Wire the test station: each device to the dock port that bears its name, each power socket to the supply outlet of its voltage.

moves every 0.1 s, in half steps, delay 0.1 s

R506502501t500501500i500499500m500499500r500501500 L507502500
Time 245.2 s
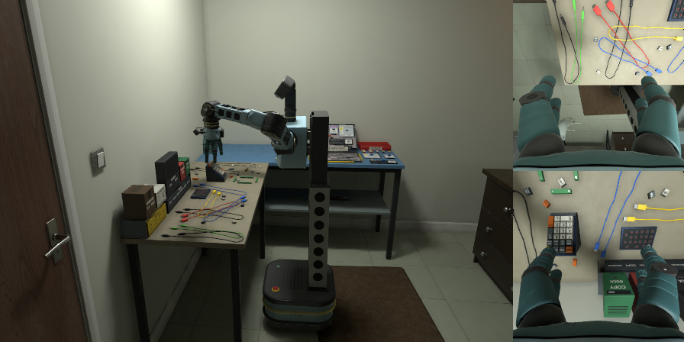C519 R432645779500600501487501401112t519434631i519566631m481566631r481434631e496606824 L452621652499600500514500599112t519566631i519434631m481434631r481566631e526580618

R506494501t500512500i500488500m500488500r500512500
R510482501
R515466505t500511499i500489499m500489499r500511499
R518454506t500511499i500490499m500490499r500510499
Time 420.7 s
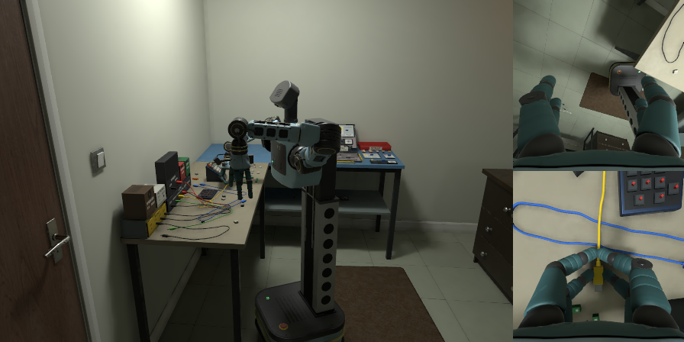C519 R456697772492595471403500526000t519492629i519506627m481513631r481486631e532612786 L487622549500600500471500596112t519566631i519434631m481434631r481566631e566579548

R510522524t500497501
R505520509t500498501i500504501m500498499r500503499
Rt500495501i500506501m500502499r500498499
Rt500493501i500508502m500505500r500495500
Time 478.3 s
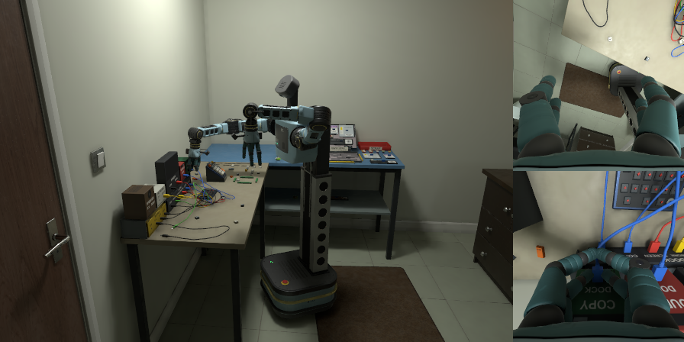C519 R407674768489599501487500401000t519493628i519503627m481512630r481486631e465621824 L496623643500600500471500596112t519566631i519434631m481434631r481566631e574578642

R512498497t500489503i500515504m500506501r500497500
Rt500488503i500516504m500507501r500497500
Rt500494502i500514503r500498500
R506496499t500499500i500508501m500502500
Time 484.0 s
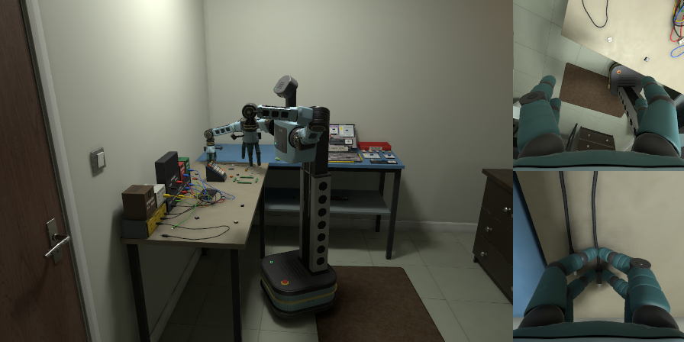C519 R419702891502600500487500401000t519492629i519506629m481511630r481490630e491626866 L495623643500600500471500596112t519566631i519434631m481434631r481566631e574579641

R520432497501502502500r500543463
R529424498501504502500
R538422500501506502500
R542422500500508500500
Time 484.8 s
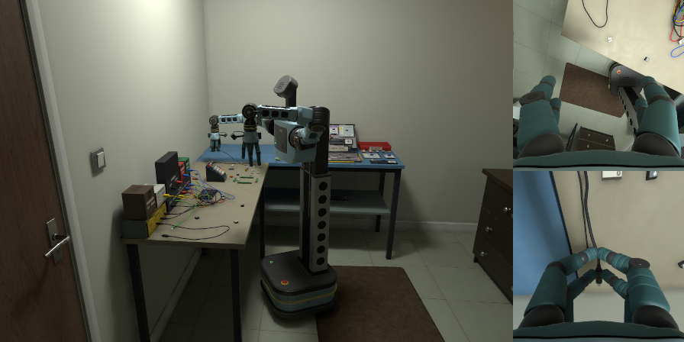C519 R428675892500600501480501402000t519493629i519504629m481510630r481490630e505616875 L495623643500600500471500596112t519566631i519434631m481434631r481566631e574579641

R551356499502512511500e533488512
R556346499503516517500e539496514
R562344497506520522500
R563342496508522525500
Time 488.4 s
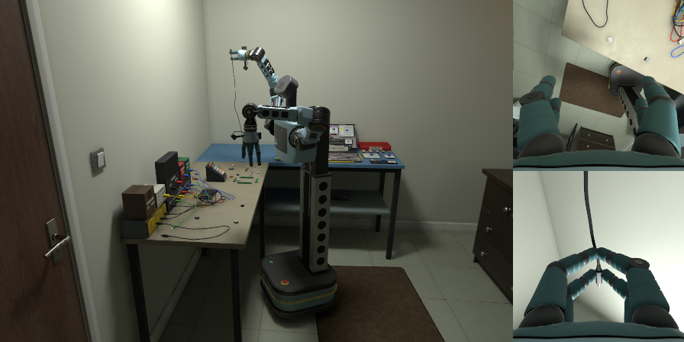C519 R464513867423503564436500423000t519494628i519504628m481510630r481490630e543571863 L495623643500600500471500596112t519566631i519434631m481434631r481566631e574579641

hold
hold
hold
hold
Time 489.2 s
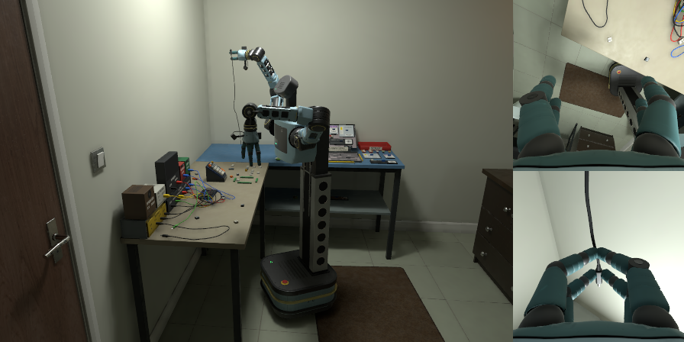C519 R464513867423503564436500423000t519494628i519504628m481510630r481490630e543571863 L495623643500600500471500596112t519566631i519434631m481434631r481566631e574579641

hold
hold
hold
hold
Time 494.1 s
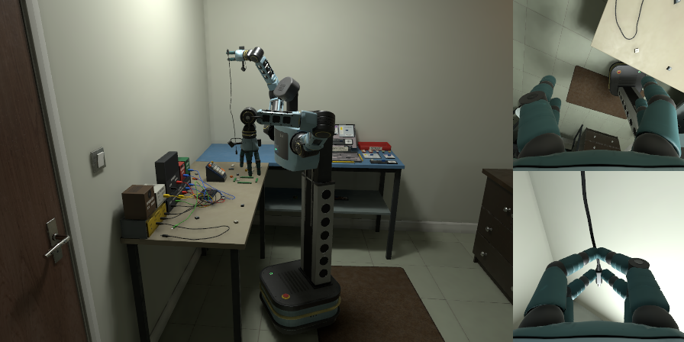C519 R462513831423503564436500423000t519494628i519504628m481510630r481490630e540571829 L494623607500600500470500595112t519566631i519434631m481434631r481566631e574579608

B523562503
B524564502
B525566502
B525568502
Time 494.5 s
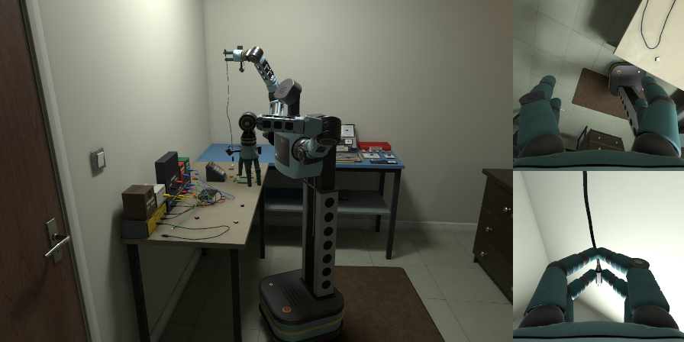C519 R460513801422503563437500422000t519494628i519504628m481510630r481490630e538571801 L494623578500600500469500595112t519566631i519434631m481434631r481566631e573579581

B526570503
B526570503
B526570503
R503500498 B526569503
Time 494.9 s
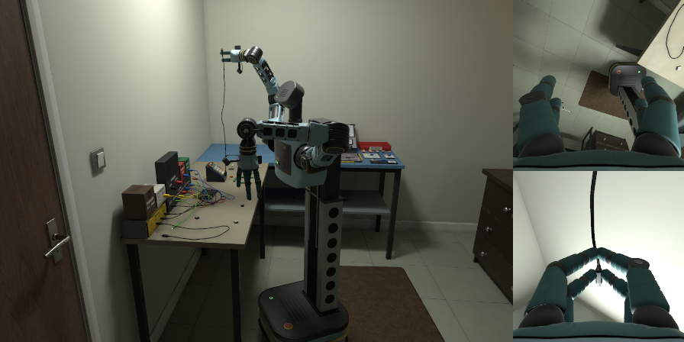C519 R458513768422503562438500422000t519494628i519504628m481510630r481490630e537571770 L494623545500600500469500595112t519566631i519434631m481434631r481566631e573579549

B526568502
B525567502
B524565502
B523562503
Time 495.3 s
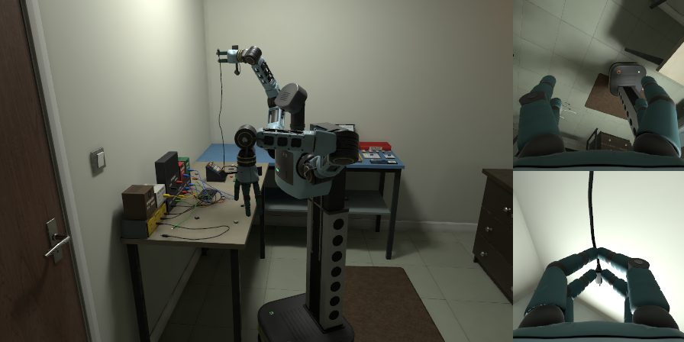C519 R456513737422503562438500421000t519494628i519504628m481510630r481490630e535571738 L494623514500600500468500595112t519566631i519434631m481434631r481566631e573579518

B522559502
B520555502
B519551502
B517546502
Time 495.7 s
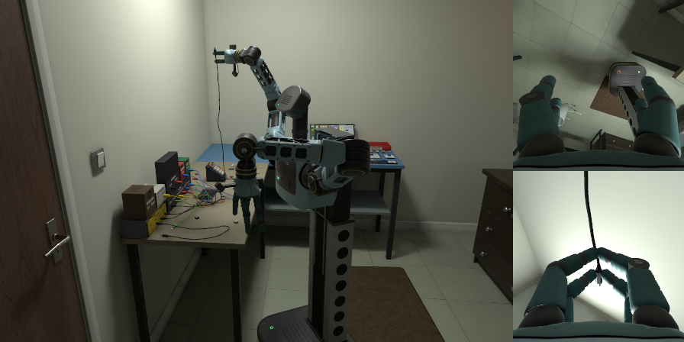C519 R455513709421503561439500421000t519494628i519504628m481510630r481490630e534572711 L494623486500600500467500594112t519566631i519434631m481434631r481566631e573579491

B515542501
B513537500
B511532500
B509526501
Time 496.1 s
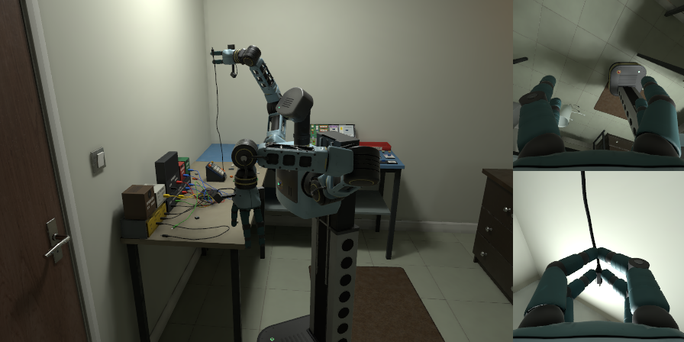C519 R454513690421503561439500421000t519494628i519504628m481510630r481490630e533572692 L494623468500600500467500594112t519566631i519434631m481434631r481566631e574579472

B507520501
B505513500
B503507500
hold
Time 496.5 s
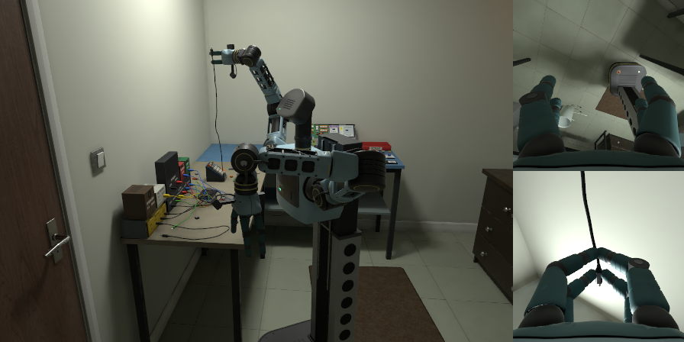C519 R454512682421503561439500421000t519494628i519504628m481510630r481490630e533572682 L495623460500600500467500594112t519566631i519434631m481434631r481566631e574579462

hold
hold
hold
hold
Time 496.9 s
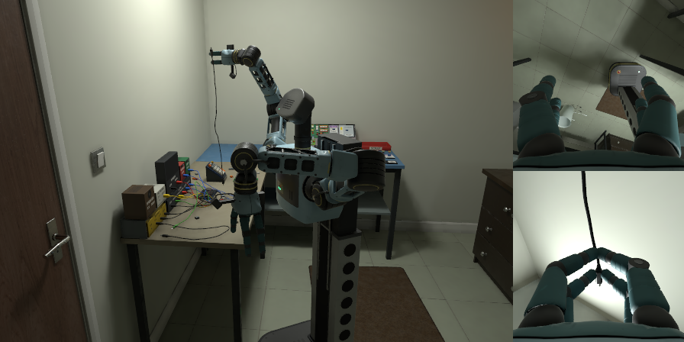C519 R454513683421503561439500421000t519494628i519504628m481510630r481490630e532572682 L494623460500600500467500594112t519566631i519434631m481434631r481566631e574579462

R505500497 L506504499
hold
hold
hold
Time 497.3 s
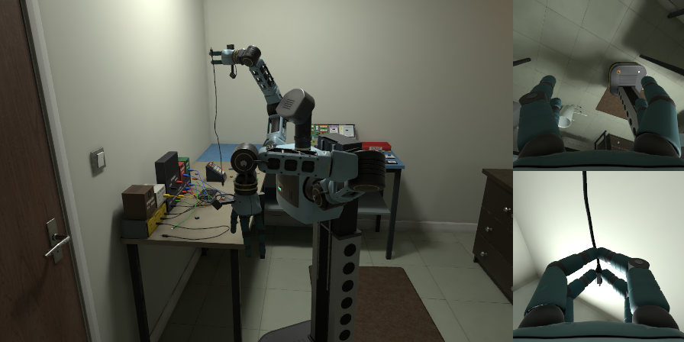C519 R454513682421503561439500421000t519494628i519504628m481510630r481490630e533572682 L494623460500600500467500594112t519566631i519434631m481434631r481566631e574579461

hold
hold
Re494494494
Re507490489
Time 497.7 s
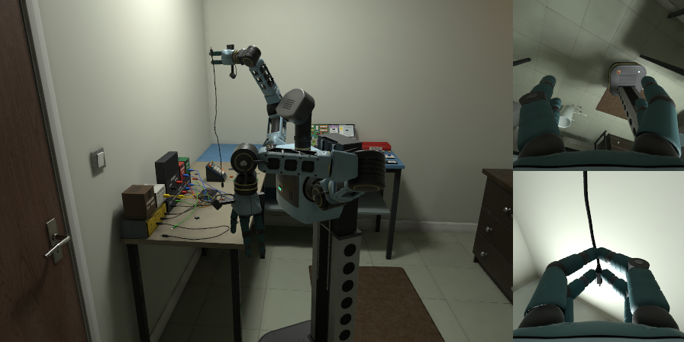C519 R454513682421503561439500421000t519494628i519504628m481510630r481490630e533572682 L494623460500600500467500594112t519566631i519434631m481434631r481566631e574579461

Re517488485
R509514504500494500500
R513534511500484500500
R517558520500472500500
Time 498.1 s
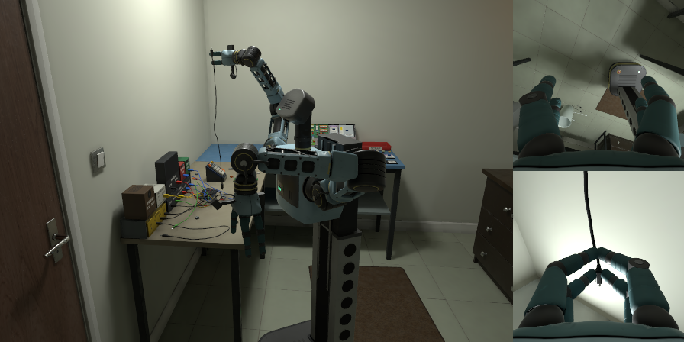C519 R454513682420503560440500420000t519494628i519504628m481510630r481490630e536572680 L494623460500600500467500594112t519566631i519434631m481434631r481566631e574579462

R518578529499462498500
R517576525499462498500
R515562517499468498500
R511542503499478498500
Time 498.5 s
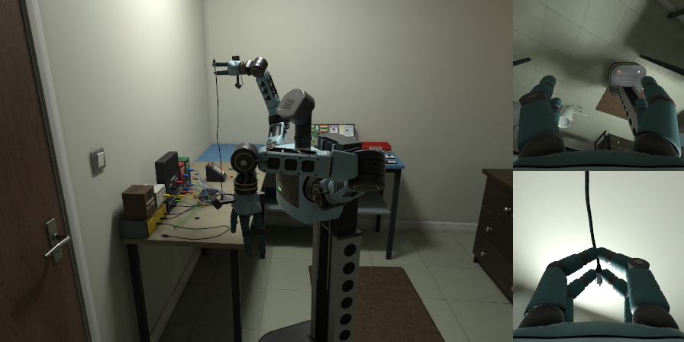C519 R456526687409503542458500409000t519494628i519504628m481510630r481490630e534589691 L494623460500600500467500594112t519566631i519434631m481434631r481566631e574579462

R508526490501486497500
R505516485501492497500 L507502496
R505514485499494498500
R503514486499494498500
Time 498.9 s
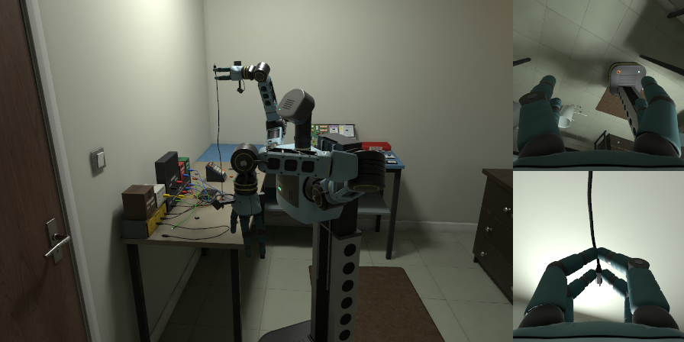C519 R457531686406504534466501406000t519494628i519504628m481510630r481490630e530597695 L494623460500600500467500594112t519566631i519434631m481434631r481566631e574579461

R504514488499494498500
R503514486499494498500
R505512485500494500500
R505512485500494500500e468514505
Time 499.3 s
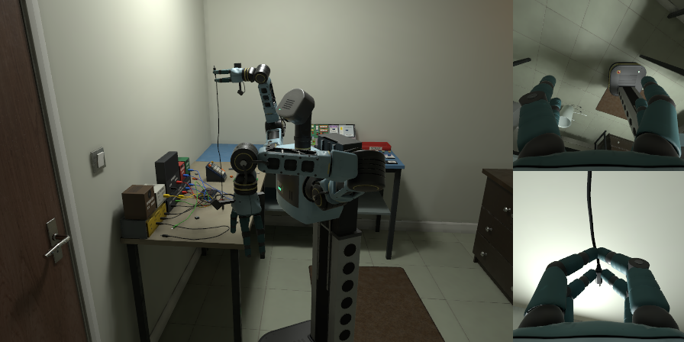C519 R457533684405505530470500405000t519494628i519504628m481510630r481490630e529599696 L494623460500600500467500594112t519566631i519434631m481434631r481566631e574579462

R503512486500494500500e473514505
R503514486499494498500e474512504
R503514486499494498500
R505514485499494498500
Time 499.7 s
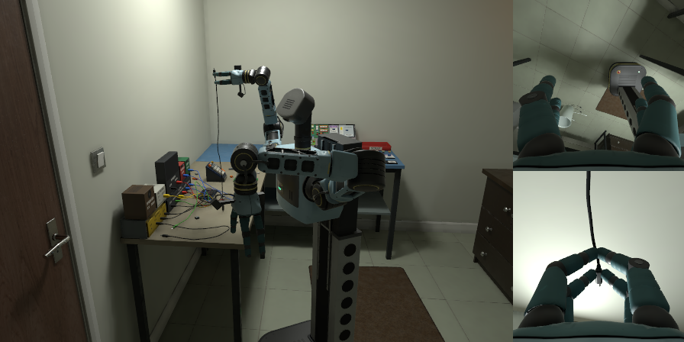C519 R457536681404505527473500404000t519494628i519504628m481510630r481490630e526601696 L494623460500600500467500594112t519566631i519434631m481434631r481566631e574579461

R505514485499494498500
R505512485501492497500
R503512486
R503512486500494500500
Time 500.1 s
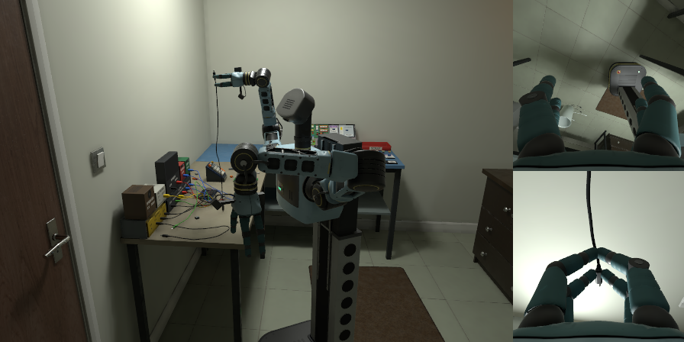C519 R457538679403506523477500403000t519494628i519504628m481510630r481490630e525603697 L494623460500600500467500594112t519566631i519434631m481434631r481566631e574579461

R503514486500494500500
R505514485500492500500
R505514485499492498500
R505520481500490496500
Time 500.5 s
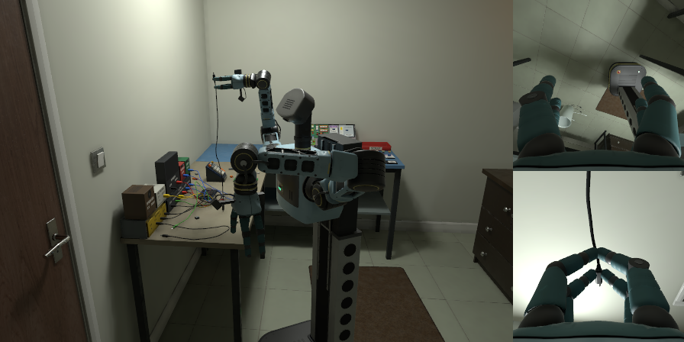C519 R457541677402506519481500402000t519494628i519504628m481510630r481490630e523605697 L494623460500600500467500594112t519566631i519434631m481434631r481566631e574579461

R506528475499488494500
R506548461500480488500
R508566448498474482500
R509586434498466478500
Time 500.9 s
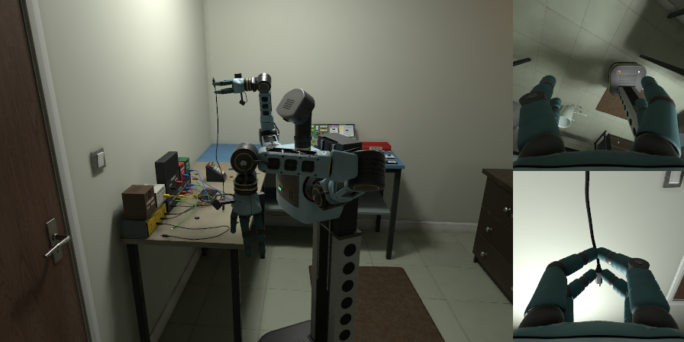C519 R457547672401511511489501401000t519494628i519504628m481510630r481490630e521609698 L494623460500600500467500594112t519566631i519434631m481434631r481566631e574579461

R510598424499460475500
R508604418501462471500
R505604412502466468500
R501604410503470467500
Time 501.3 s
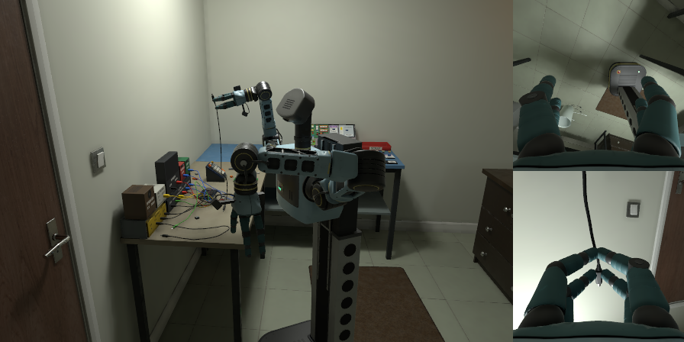C519 R457564659404525490510501401000t519494628i519504628m481510630r481490630e525616698 L494623460500600500467500594112t519566631i519434631m481434631r481566631e574579461

R499604407505474466500
R497602408507476465500
R496602409509478464500
R489602413511484460500
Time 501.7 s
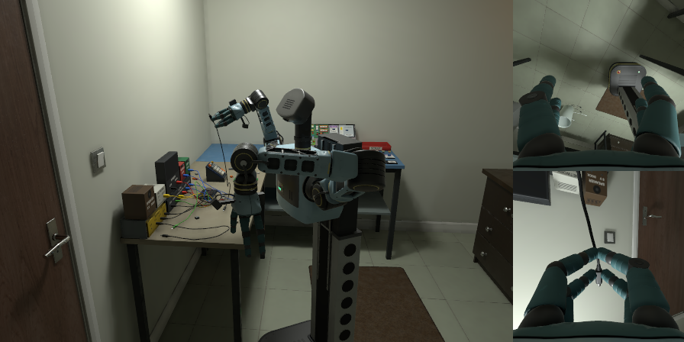C519 R457580645411541479523500403000t519494628i519504628m481510630r481490630e527619698 L494623460500600500467500594112t519566631i519434631m481434631r481566631e574579461

R480604418513490457500
R475604424515496451500
R469604427515498451500
R465600432515500451500
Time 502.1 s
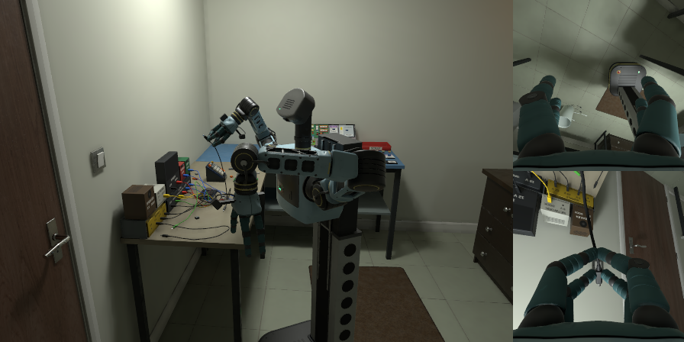C519 R453600629428566478530500405000t519494628i519504628m481510630r481490630e517613698 L494623460500600500467500594112t519566631i519434631m481434631r481566631e574579461

R463598440514504454500
R452598457513510457500
R439602477512516458500
R428604490510522459500e426524459
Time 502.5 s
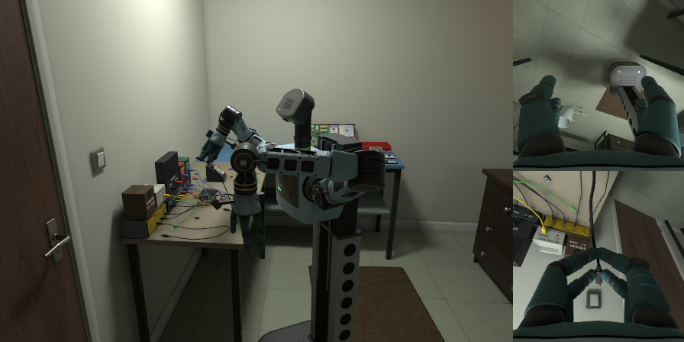C519 R445618620449585486527500404000t519494628i519504628m481510630r481490630e495611692 L494623460500600500467500594112t519566631i519434631m481434631r481566631e574579461

R422606496508524460500e434524458
R419608498508526463500
R417608499508526463500
R414606501505526466500
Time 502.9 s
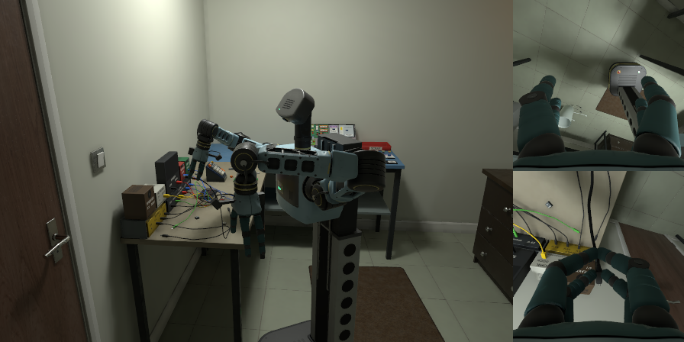C519 R432637620470595495514500401000t519494628i519504628m481510630r481490630e484614685 L494623460500600500467500594112t519566631i519434631m481434631r481566631e574579461

R409604502504524472500
R403602503501524478500
R400600505500524484500
R401598507499522487500
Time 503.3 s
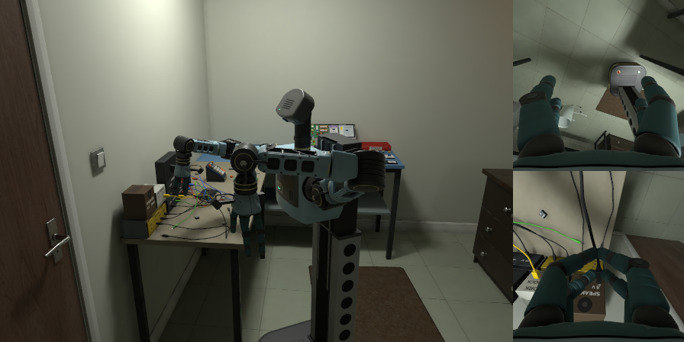C519 R416655620488599500499500400000t519494628i519504628m481510630r481490630e474620676 L494623460500600500467500594112t519566631i519434631m481434631r481566631e574579461

R406598508498520489500
R423610508499514494500
R440620509
R459624509501504502500
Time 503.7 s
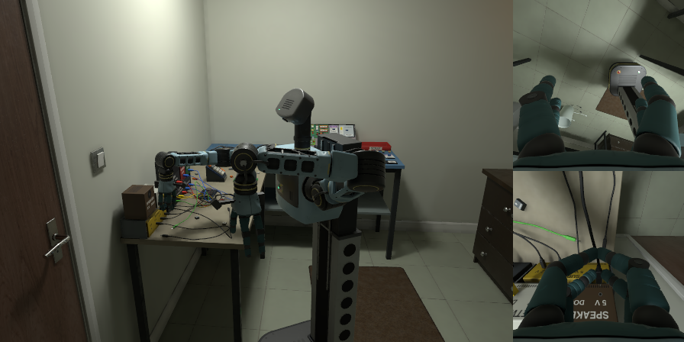C519 R400673620497600501489500401000t519494628i519504628m481510630r481490630e467626666 L494623460500600500467500594112t519566631i519434631m481434631r481566631e574579461

R472616508
R483596506
R491572505
R498542504
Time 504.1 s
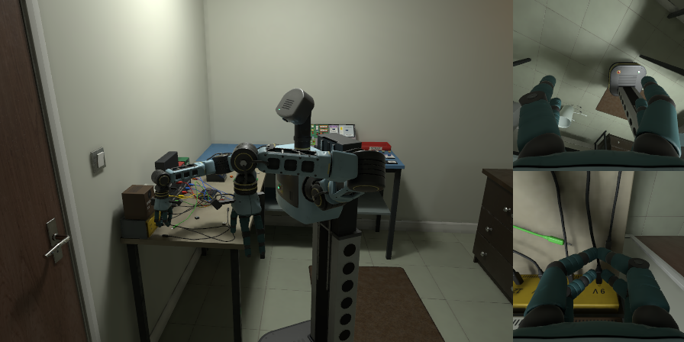C519 R395693621497600501488501401000t519494628i519504628m481510630r481490630e465633661 L494623460500600500467500594112t519566631i519434631m481434631r481566631e574579461

hold
hold
R503498501
hold
hold
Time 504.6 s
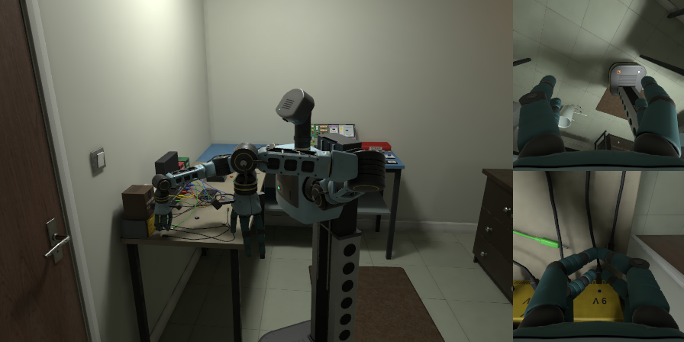C519 R395697622496600501488501401000t519494628i519504628m481510630r481490630e465634660 L494623460500600500467500594112t519566631i519434631m481434631r481566631e574579461

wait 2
R499496498498500501500
R496496498
R494496499
R496498500
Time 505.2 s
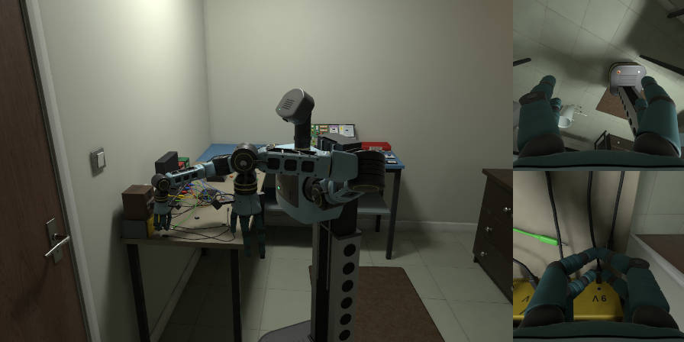C519 R393696622496600500488500401000t519494628i519504628m481510630r481490630e465634660 L494623460500600500467500594112t519566631i519434631m481434631r481566631e574579461

R496498500
R496500500
R496500500
R496500500499500503500
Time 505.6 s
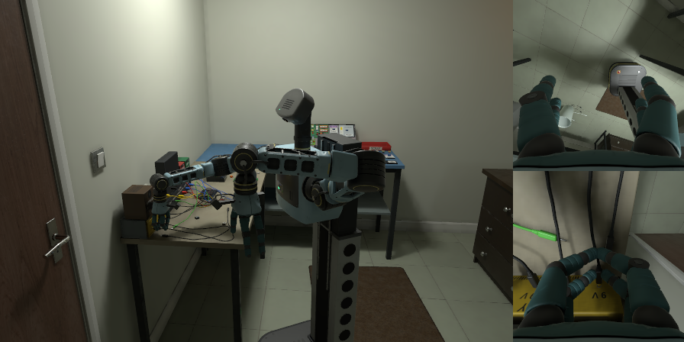C519 R392696622496600500488500401000t519494628i519504628m481510630r481490630e464634658 L494623460500600500467500594112t519566631i519434631m481434631r481566631e574579461

R496500500
R492500502500502504500
R489502502500502504500
R487502501501500506500
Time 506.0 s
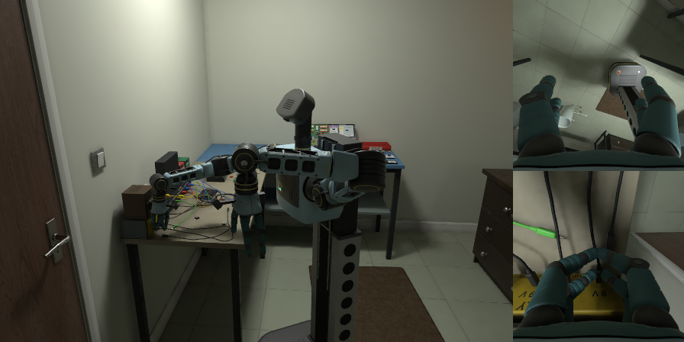C519 R391696622495600500487500401000t519494628i519504628m481510630r481490630e464634657 L495623460500600500467500594112t519566631i519434631m481434631r481566631e574579461

R485502502
R483502503500500504500
R480504503
R483500503
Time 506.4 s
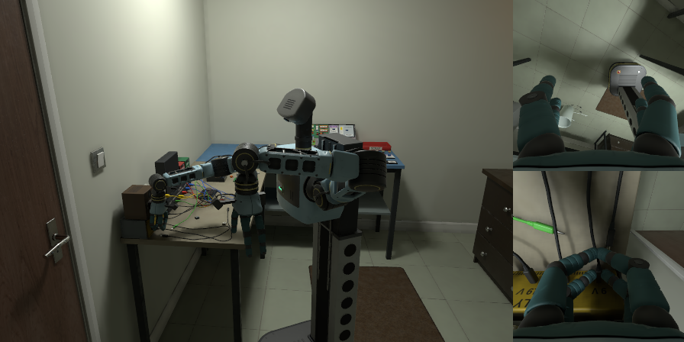C519 R389696622493600501488500401000t519494628i519504628m481510630r481490630e463634656 L495623460500600500467500594112t519566631i519434631m481434631r481566631e574579462

R479502504
R476502503
hold
R498508501500500500500 L494504501
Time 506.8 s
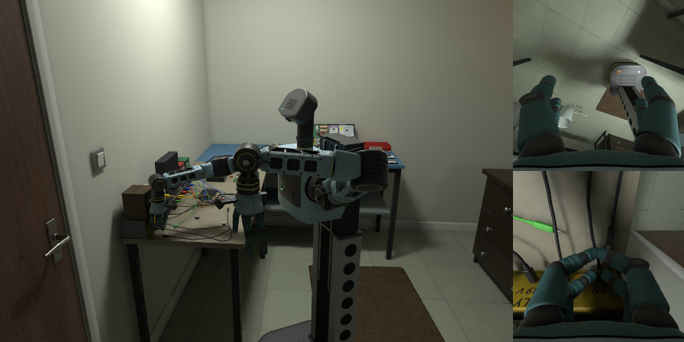C519 R389696622494600501488500401000t519494628i519504628m481510630r481490630e463635654 L496623460499600500467500594112t519566631i519434631m481434631r481566631e574578462

hold
hold
L502504499
hold
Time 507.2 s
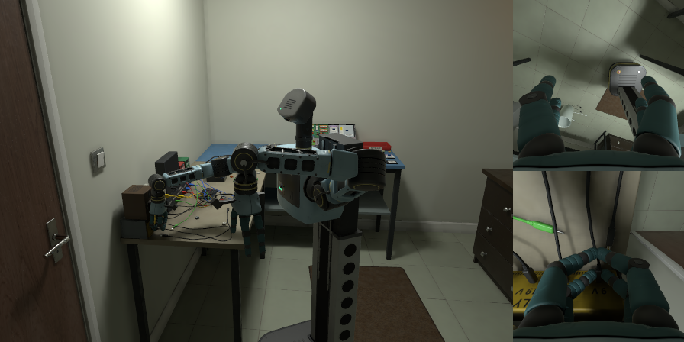C519 R389697622494600501488500401000t519494628i519504628m481510630r481490630e463635655 L494623460500600500467500594112t519566631i519434631m481434631r481566631e573578462

hold
R500506500t500525483i500464467m500458465r500541465
R504506500t500516491i500474481m500469479r500531479
Rt500501500i500496497m500490496r500510496
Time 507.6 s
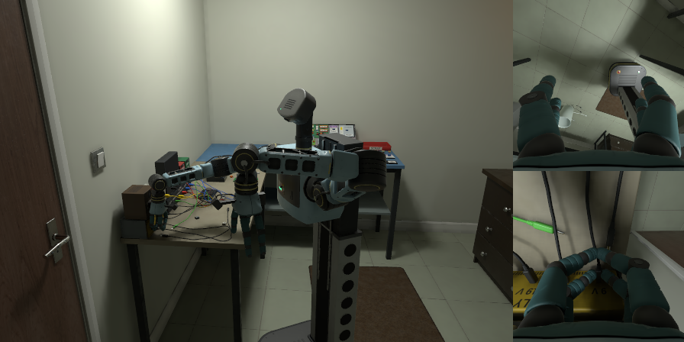C519 R389697622494600501488500401000t519494628i519504628m481510630r481490630e463635655 L495623460500600500467500594112t519566631i519434631m481434631r481566631e573578462

R504506500t500492503i500510502m500504501r500496501
Rt500491503i500512502m500505501r500495501
Ri500513503m500505501r500495501
Ri500508502m500503501
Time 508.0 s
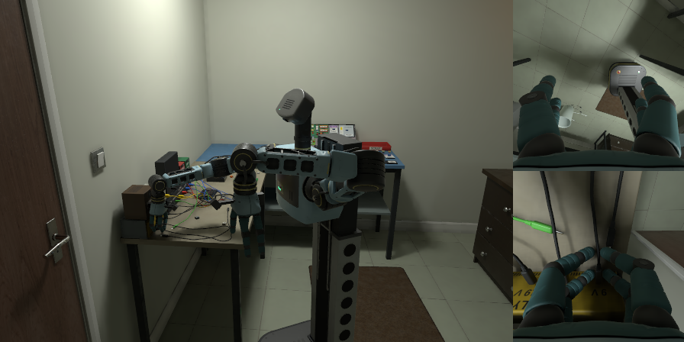C519 R389697622493600501488500401006t519488630i519510630m481513630r481487631e463635656 L494623460500600500467500594112t519566631i519434631m481434631r481566631e574579462

R509494499t500497500m500503500r500497500
R514480501i500501500
R520466502500494500500m500501500
R525466510499480498500
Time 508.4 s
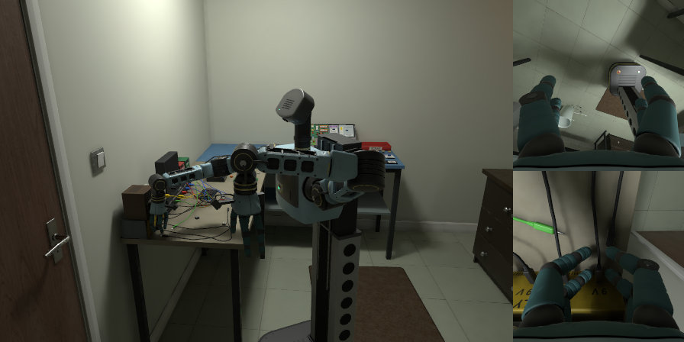C519 R389696622494600501488500401019t519483631i519518631m481517631r481483631e464635657 L494623460500600500467500594112t519566631i519434631m481434631r481566631e574579461

R531472523501460497500
R536486544500436496500
R542494557501414494500
R544500567500398493500
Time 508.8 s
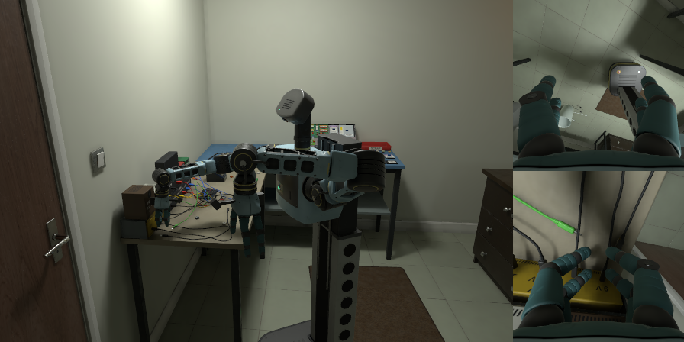C519 R393692626495600500508500400019t519483631i519518631m481517631r481483631e466633663 L494623460500600500467500594112t519566631i519434631m481434631r481566631e574579461

R545500569503390493500
R541502566503392493500
R537502560504400495500
R529502548505418497500
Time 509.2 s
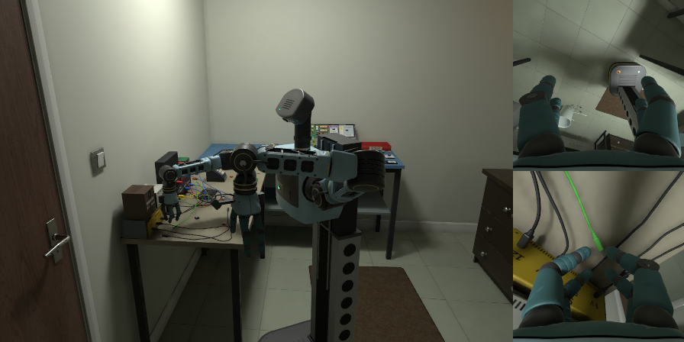C519 R401692639499600499570500429019t519482631i519518631m481517631r481483631e472631672 L494623460500600500467500594112t519566631i519434631m481434631r481566631e574579461

R524502535503440498500
R514502519503464498500
R510500508
hold
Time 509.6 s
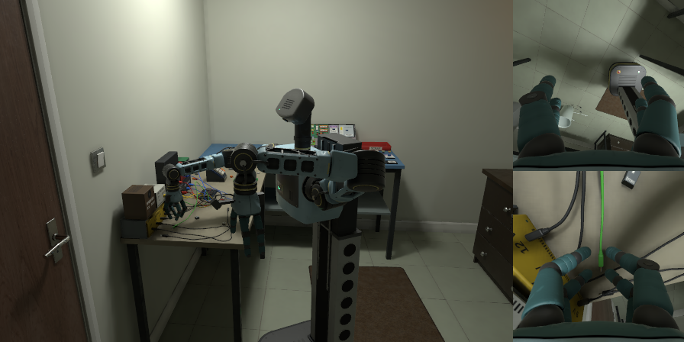C519 R404692645501600501590500456019t519482631i519518631m481517631r481483631e475629676 L494623460500600500467500594112t519566631i519434631m481434631r481566631e574579461

hold
hold
R507514500
R513530502499504503500e490510487
R514542501e493512488
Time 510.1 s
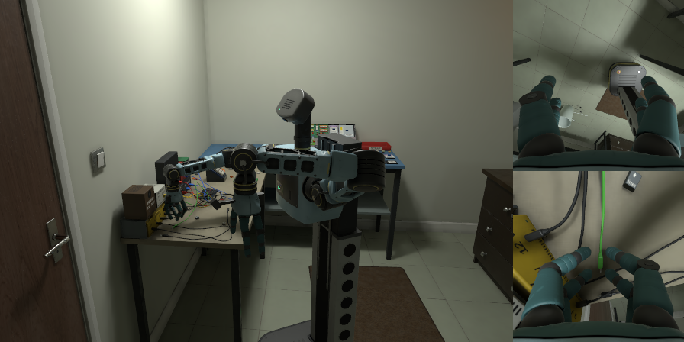C519 R404693645501600502590500457019t519482631i519518631m481517631r481483631e475629676 L494623460500600500467500594112t519566631i519434631m481434631r481566631e574579461

R513544502
R509538499500502500500
R506530499
R504518500
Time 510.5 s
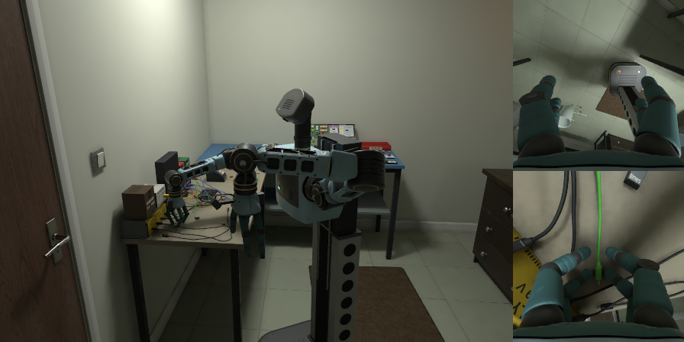C519 R405700645501600501590500456019t519482631i519518631m481517631r481483631e476630677 L494623460500600500467500594112t519566631i519434631m481434631r481566631e574579461

R504508500t500501500
hold
Rt500505500i500495500m500495500r500504500
hold
